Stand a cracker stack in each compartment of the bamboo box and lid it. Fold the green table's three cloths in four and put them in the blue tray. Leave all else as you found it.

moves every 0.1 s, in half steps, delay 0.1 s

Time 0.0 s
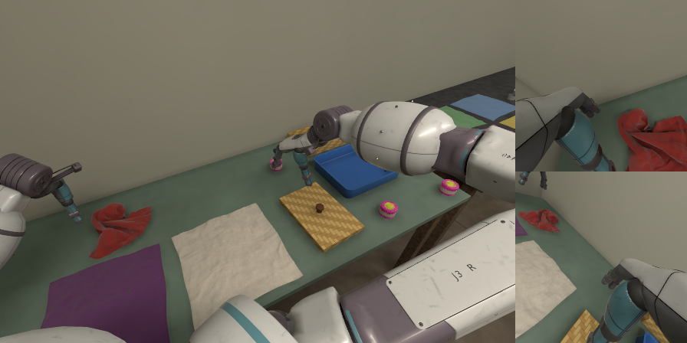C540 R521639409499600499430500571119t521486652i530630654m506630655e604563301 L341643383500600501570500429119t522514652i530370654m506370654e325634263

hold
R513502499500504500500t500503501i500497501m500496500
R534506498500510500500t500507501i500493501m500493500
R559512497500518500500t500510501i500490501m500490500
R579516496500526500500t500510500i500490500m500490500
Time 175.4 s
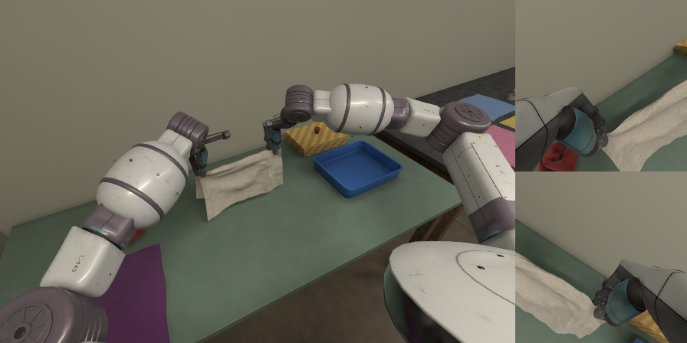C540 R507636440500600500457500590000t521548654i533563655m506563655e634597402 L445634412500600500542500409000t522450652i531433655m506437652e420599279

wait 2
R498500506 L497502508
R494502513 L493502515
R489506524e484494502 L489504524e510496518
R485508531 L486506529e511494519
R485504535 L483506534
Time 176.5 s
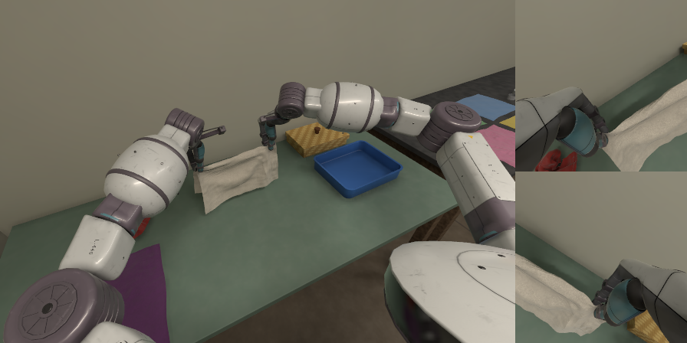C540 R503638451500600500457500590000t521548654i533563655m506563655e628597403 L440636422500600499542499409000t522450652i531433655m506437652e424599286

R503530495506500502500 L501530498505500503500
R511530479505500503500 L509532479508500503500
R514526471505500503500 L514528471508500503500
R513526468505500503500e528506497 L514526466505500503500e479508465
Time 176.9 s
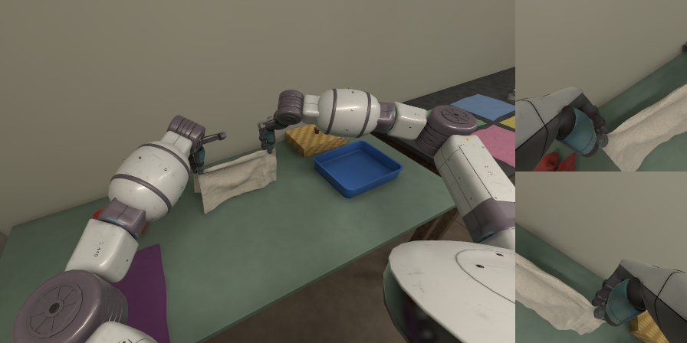C540 R503643451499600502457497590000t521548654i533563655m506563655e629600403 L440642423499600503542503409000t522450652i531433655m506437652e423603285

R513524468507500504500 L514524466505500503500e482506469
R514522466508500503500 L514522466506500502500e481508466
R517522466506500502500 L516522468508500503500
R517522466505500503500 L516522468508500503500
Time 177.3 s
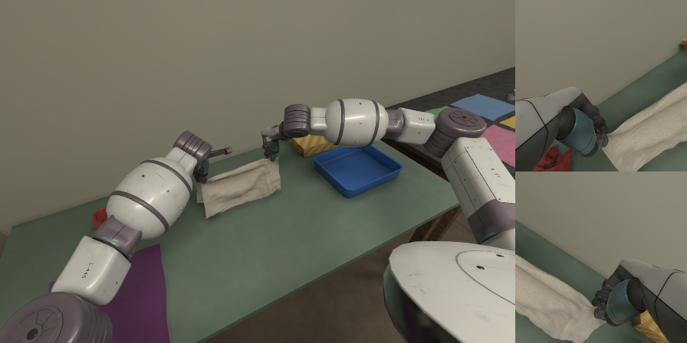C540 R506648445496600508457491590000t521548654i533563655m506563655e635602402 L443647416496600507542508410000t522450652i531433655m506437652e419605278

R516524468505500503500 L517526466505500503500
R515526469508500503500 L516526468505500503500
R513528468508500503500 L515526469508500503500
R513528468505500503500e519510496 L512528470508500503500
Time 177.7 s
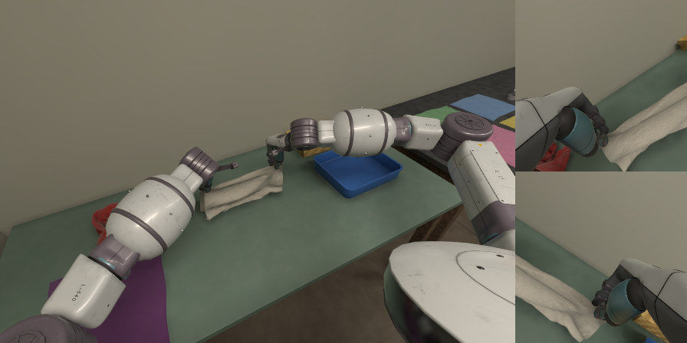C540 R509653438494599513458486589000t521548654i533562655m506562655e640605401 L446652409494599513542514410000t522450652i531433655m506437652e415609271

R514528471505500503500e522508495 L512528470505500503500
R514528471505500503500 L514528471505500503500
R514530471506500502500 L515530474506500502500
R513532473506500502500 L513532473506500502500e490516472
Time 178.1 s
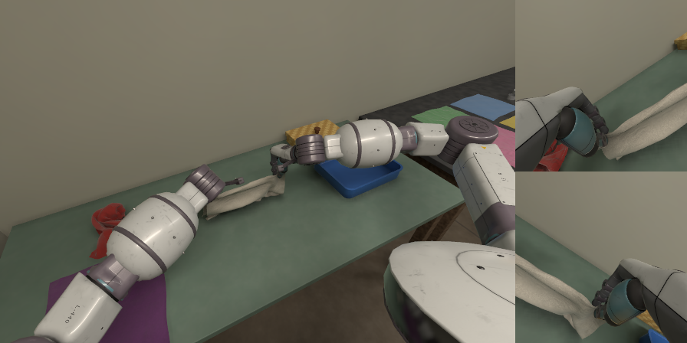C540 R512659432491598517458481589000t521548654i533562655m506562655e645608400 L449657403491598518542520411000t522450652i531433655m506437652e413613265

R512532474508500503500 L513530473505500503500e492512478
R513530473507500504500 L514530471505500503500e492516476
R514530471505500503500 L514532471505500503500e494522480
R514530471506500502500 L513530473505500503500e494522480
